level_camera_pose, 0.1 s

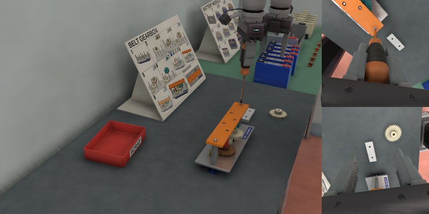R 398 460 1291, -1 100 1, 89 1 -45, 60. L 270 429 1119, 0 100 0, -13 0 99, 30. Base. Camera 1541, 1 47 88, 100 -2 0
R599615573499600501589501455060 L567607530500600500487500599030 B500500500

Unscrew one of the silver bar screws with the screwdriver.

L567608530500600500458500591021
